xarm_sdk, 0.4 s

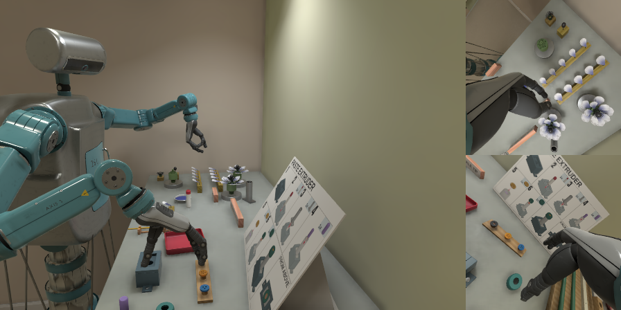R 381 -420 992, 0 0 -100, 100 0 0, 96, tips 15 -12 123, 21 106 124, 4 106 125. L 512 360 1083, 75 -2 -66, 66 -2 75, 0, tips 20 -48 121, 21 -77 126, 6 -31 90. Base. Camera 408 -1007 1356, 17 96 -22, 99 -17 1
right.set_servo_cartesian([380.9, -420.1, 992.2, -180.0, 0.0, 90.0])
right.set_gripper_position(850)
right.move_thumb(15.0, -12.0, 123.1)
right.move_index(21.2, 105.6, 124.3)
right.move_middle(4.0, 106.3, 125.3)
left.set_servo_cartesian([512.3, 360.2, 1083.1, 131.1, 0.0, 88.7])
left.set_gripper_position(0)
left.move_thumb(19.9, -48.3, 121.3)
left.move_index(21.4, -77.0, 125.9)
left.move_middle(5.7, -31.3, 90.3)
base.move(0.0, 0.0, 0.0)

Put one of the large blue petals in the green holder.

right.set_servo_cartesian([380.9, -420.1, 992.1, -180.0, 0.0, 90.1])
left.set_servo_cartesian([519.8, 358.9, 1066.1, 131.1, 0.0, 88.2])
left.move_thumb(19.5, -48.8, 121.6)
left.move_index(21.4, -76.8, 125.8)
left.move_middle(5.6, -30.3, 87.6)
